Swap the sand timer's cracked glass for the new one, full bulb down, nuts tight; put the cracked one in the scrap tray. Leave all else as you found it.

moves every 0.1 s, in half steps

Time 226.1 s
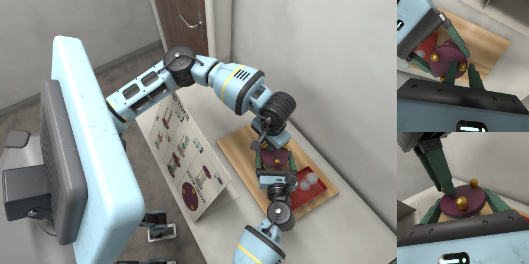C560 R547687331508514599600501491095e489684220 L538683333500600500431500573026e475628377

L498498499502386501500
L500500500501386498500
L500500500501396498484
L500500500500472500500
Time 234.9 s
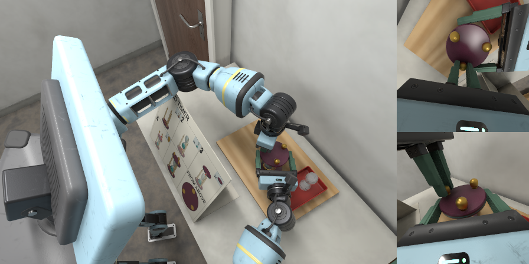C560 R547687331508514599600501492095e488684221 L538683333500600500464500407022e476635378

L500500500500388500500
L500498500501388498500
L500500500500388500500
L500500500500388500500
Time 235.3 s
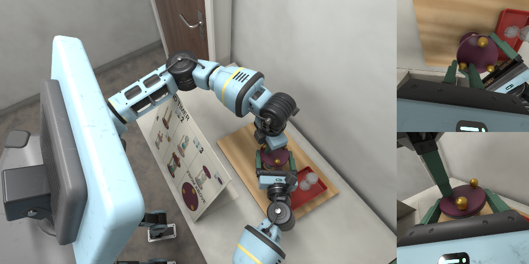C560 R547687331509514599600501491095e488684221 L538683333500600500547500411026e476634378

L500500500500388500500e501492498
L500500500500388500500
L500500500500388500500
L500500500500388500500
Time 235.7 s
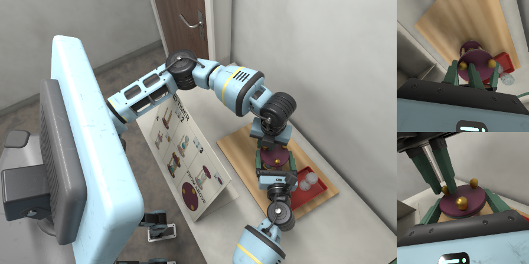C560 R547687331508514599600501491095e488684221 L538683333500600500597500477026e476633378

L500500500502388501500e498490499
L500500500502388501500
L500500500501388498500
L500500500501390498500
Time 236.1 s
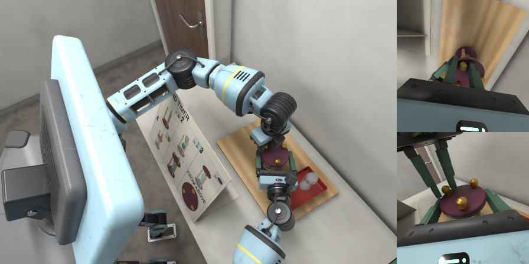C560 R547687331508514599600501491095e488684221 L538683333500600500587501549026e476631378

L499500502500388500500
L500500500500388500500e497490501
L500500500502388501500
L499498497500388500500
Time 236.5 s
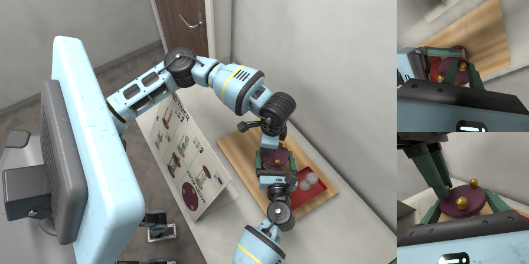C560 R547687331508514599600501491095e489684221 L538683333500600500510500600026e475630377

L500500500501386498500
L499500502503388499500
L500500500502388501500e500488496
L500500500500388500500
